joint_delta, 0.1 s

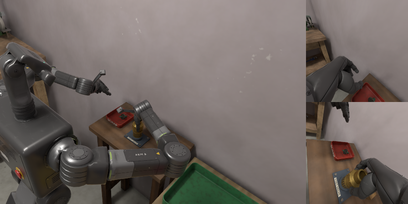R joints 78 38 -88 104 61 -54 32, 486 -58 100, -1 0 -100, 75 66 0, 49, tips 15 14 124, 24 77 125, 7 78 125, -10 43 56, -22 42 51. L joints 74 44 -82 124 25 -102 150, 502 182 177, 60 -28 -75, -42 -91 0, 15, tips 14 -26 124, 15 -68 126, 7 -43 74, -10 -40 66, -21 -39 60. Torso joints 352. Base. Camera -246 -673 1040, 63 46 -63, 64 -77 8

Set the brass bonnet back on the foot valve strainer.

R481457513538339331821485t504535491i498482496m500484495r500500500l501499501 L500500500500500500500499t500500500i499501500m500500500r500500500l500500500 B500500500
